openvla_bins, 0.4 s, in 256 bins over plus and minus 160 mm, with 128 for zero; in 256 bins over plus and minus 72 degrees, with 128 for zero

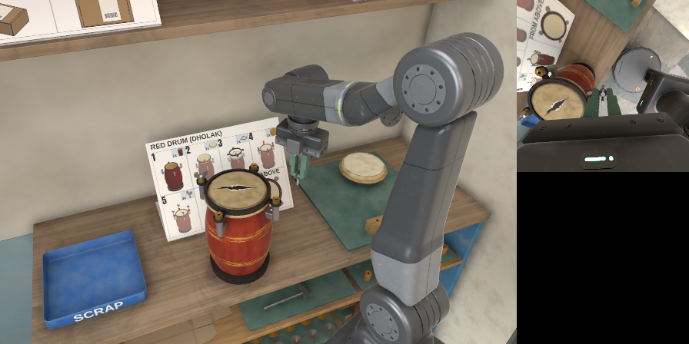R 96 -2 1020, -2 79 61, 86 33 -40, 13. Base. Camera 967, 0 -79 -62

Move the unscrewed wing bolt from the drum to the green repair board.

200 134 176 128 176 166 0 128 128 128
